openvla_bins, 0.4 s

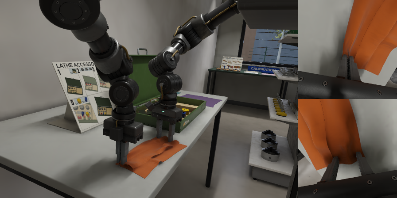R 61 147 857, -7 97 23, -76 -20 62, 44. L -82 182 664, -7 97 23, 89 16 -42, 3. Base. Camera 348, 7 -97 -23

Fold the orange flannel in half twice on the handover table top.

128 128 128 126 128 129 89 128 128 128 128 128 128 0 128 128 128
